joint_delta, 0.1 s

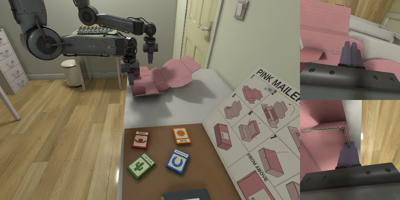R joints -7 7 -35 92 -11 -82 -44, 307 -57 60, 1 0 -100, -100 -1 0, 2. L joints 6 -1 -8 77 -4 -83 -78, 459 186 73, 0 0 -100, 100 0 0, 5. Torso joints 726. Base. Camera 269 -838 495, 15 80 -58, 98 -18 0

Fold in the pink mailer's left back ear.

R497496508498496501496498 L571505528386485551485503 B500500500
